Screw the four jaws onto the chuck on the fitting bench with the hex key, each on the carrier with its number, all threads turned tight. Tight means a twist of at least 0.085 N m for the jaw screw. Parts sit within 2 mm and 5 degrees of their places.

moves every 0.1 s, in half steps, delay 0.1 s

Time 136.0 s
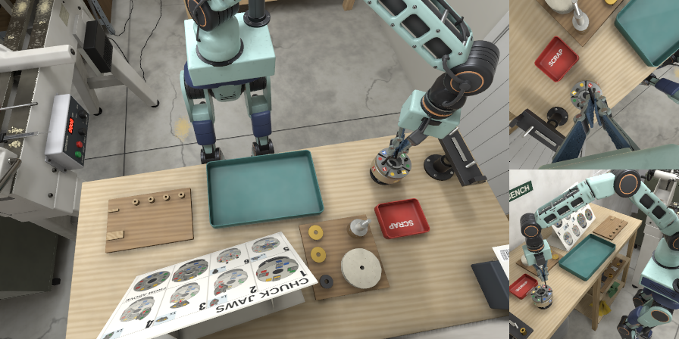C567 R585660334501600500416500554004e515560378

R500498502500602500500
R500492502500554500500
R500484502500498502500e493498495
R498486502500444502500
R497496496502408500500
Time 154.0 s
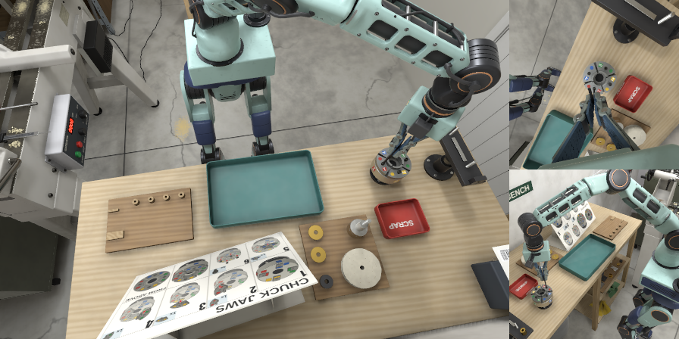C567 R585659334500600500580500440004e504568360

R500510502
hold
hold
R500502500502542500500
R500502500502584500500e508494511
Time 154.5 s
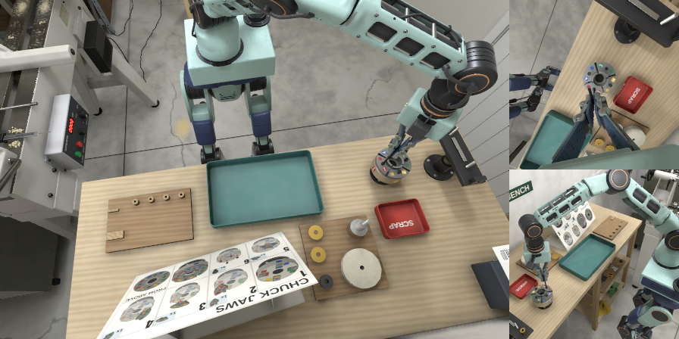C567 R585660334500600500572500431004e505567361

R500502502500598500500
R500502502500598500500
R500502502500598500500
R500502500500600500500
R500502500500600500500
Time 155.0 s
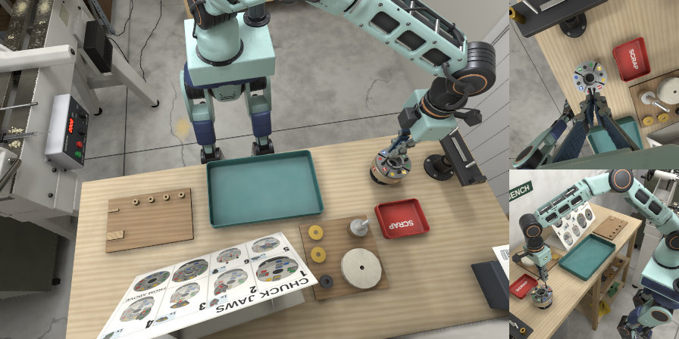C567 R585660334500600500496500400004e507565365

R500502500500598500500
R500502502500598500500e511494514
R500502502500598500500
R500502500500600500500
R500502500500600500500
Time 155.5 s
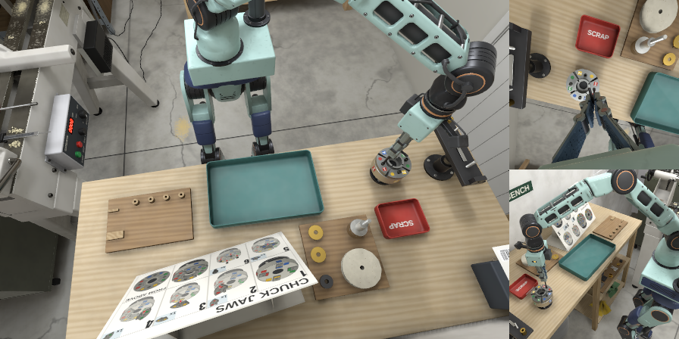C567 R585660334501600500412501453004e511562372

R500502500500600500500
R500500502500600500500
R500500502500598500500
R500500502498598500500
R500500502500600500500
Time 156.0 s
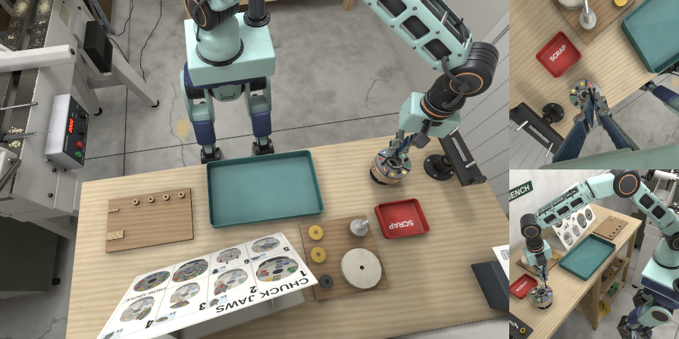C567 R585660334501600500406501535004e514560376

R500500500500592500500
R500500500500556500500
R500500500498522500500
hold
hold
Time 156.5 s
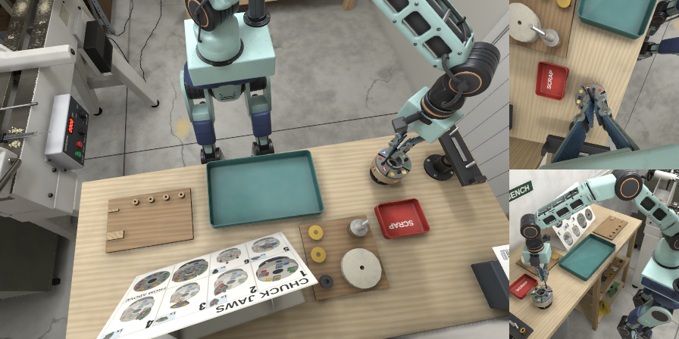C567 R585660334500600500437500578004e517560380

R500500500500474500500
R500498500500454500500
R500490500500466500500
R500480500500480500500
R500480500500452502500
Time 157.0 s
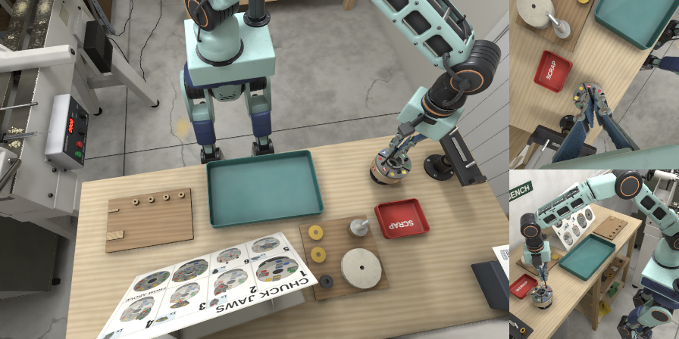C567 R585659334501600500421500561004e516560379

R500486500500412502500e484504478
R503490495500394502500
R507490493502392500500
R511494492502392500500
R512498490500392502500
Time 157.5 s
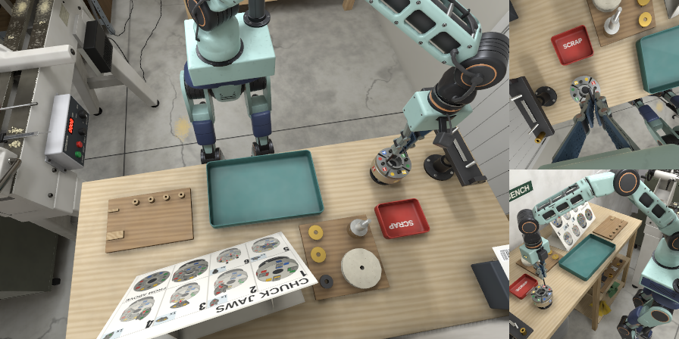C567 R586655334500600500402500480004e513561375

R516500489500392502500
R520500486502392500500
R520500486502392500500
R518500487500392500500
R518500489500390500500
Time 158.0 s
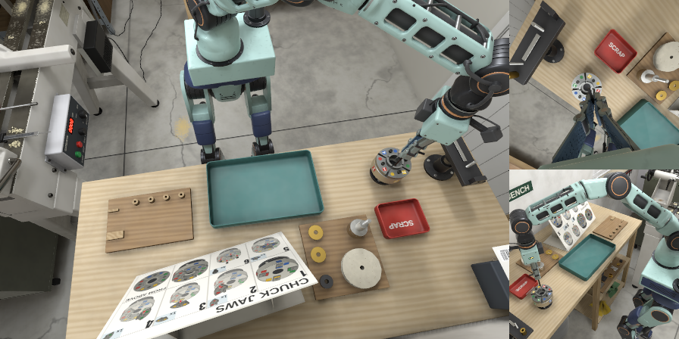C567 R591655330500600501476501403004e514569367

R516502489500390500500
R512502490500390500500
R511500492500392500500e501524480
R508500497500392500500e497522480
R504502497500392500500e495516485
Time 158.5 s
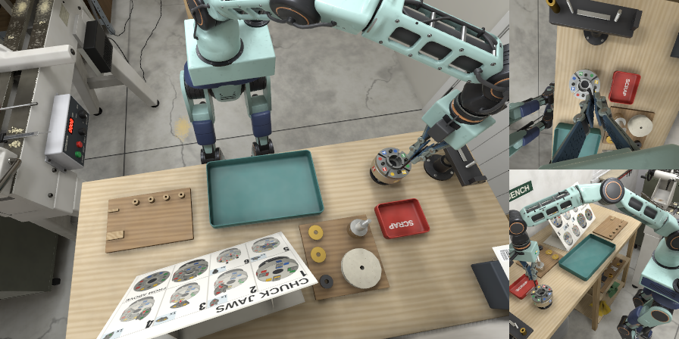C567 R595655328500600500564500423004e515575362

R500500500500392500500
R500500500500392500500
R500500500500390502500
R500500500500390502500
R500502500500392502500
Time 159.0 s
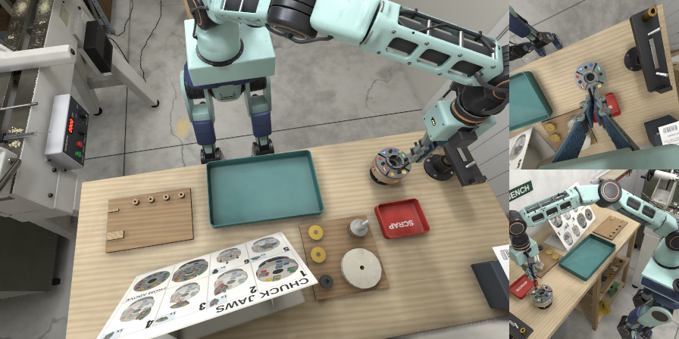C567 R595655327500600500597500525004e513579358

R500502500502398500500e493516483
R500500500502436500500
hold
hold
R500500500500500500500
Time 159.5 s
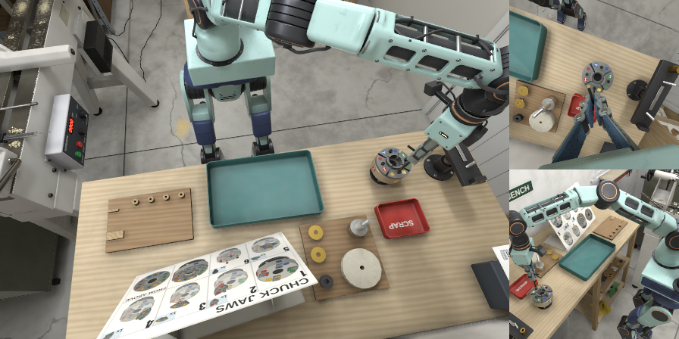C567 R595655327500600500573500568004e512581356

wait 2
R502506500
R502514498
R500516498498498500500
R500512500
R500510500
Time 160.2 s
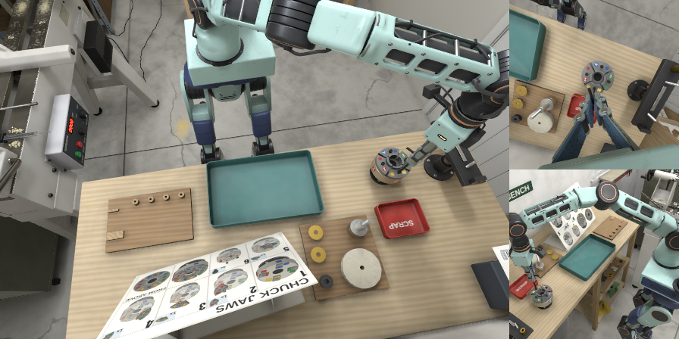C567 R595658327500600500573500569004e513582356

R500510500
hold
hold
R500502500500546500500
R500502500500594500500
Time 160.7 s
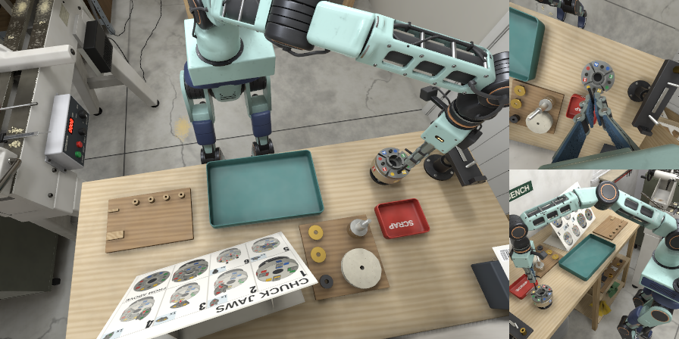C567 R595659327500600500573500569004e512582356

R500502500500610500500
R500502500500610500500
R500502500498610500500
R500502500498612500500e506492511
R500502500498610500500
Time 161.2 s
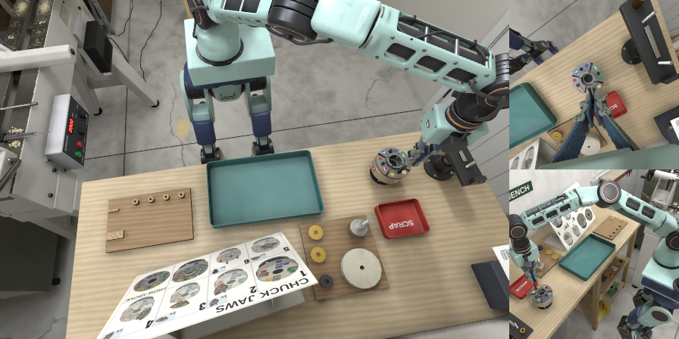C567 R595659327500600500598500479004e514579359

R500502500500610498500
R500502500500610498500
R502500500500610500500
R502500500500612500500
R502500500498610500500
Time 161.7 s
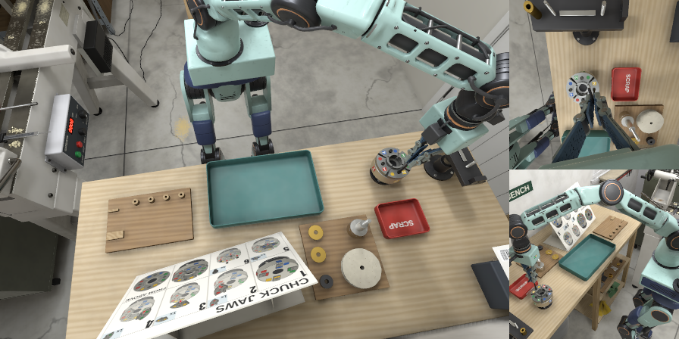C567 R595659327500600501520501402004e517575364

R500500500498610498500
R500500500498610498500
R500500500498610498500
R502500500498610500500e508496513
R502500500498610500500
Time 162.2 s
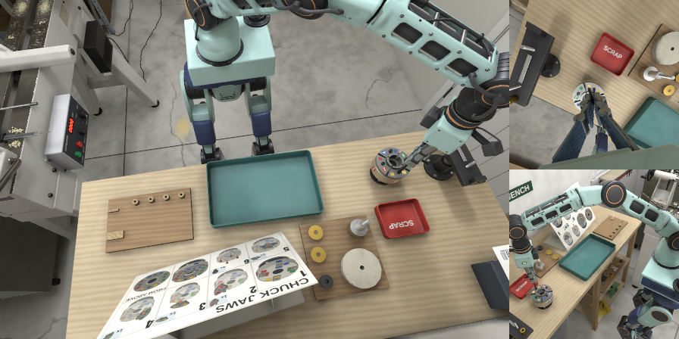C567 R595659327500600500433500426004e519573368

R500500500498610498500
R500500500497610496500
R500500500498610498500
R500498498498610498500
R500498500498600498500
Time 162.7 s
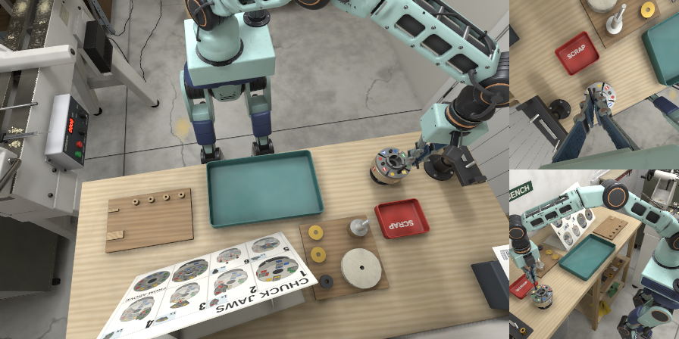C567 R595659327500600500402500521004e522571372

R500490500498554500500
R500484500500500500500
R500488500500446500500
R500496500500408502500
R500500500500394502500
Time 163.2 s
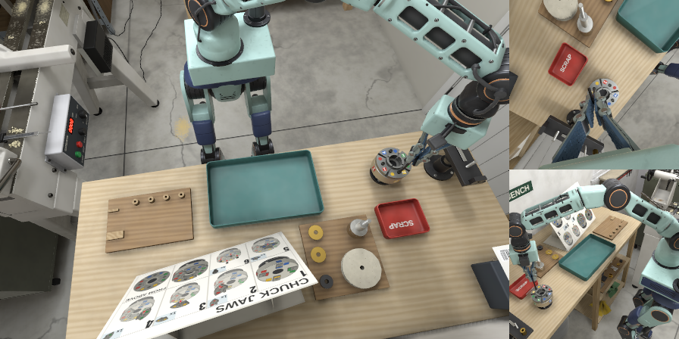C567 R595657327500600499411501546004e522570374

R500502500502390502500
R500502498502390502500
R500500500502392502500e488512478
R500500500502392502500
R500500500500390502500
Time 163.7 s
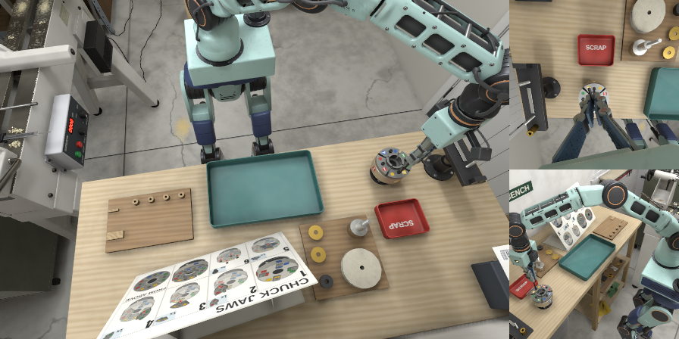C567 R595657327500600500415500448004e519572369

R500502500500390502500
R500500500500390502500
R500500500502390500500
R500500500502390500500
R500502500500390502500
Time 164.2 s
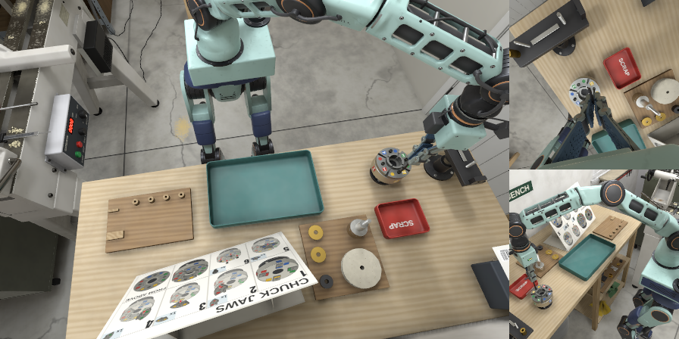C567 R595657327500600500502500400004e517574365

R500502500500390502500e491514481
R500500500500390502500
R500500500502390500500
R500500500502390500500
R500500500500390500500
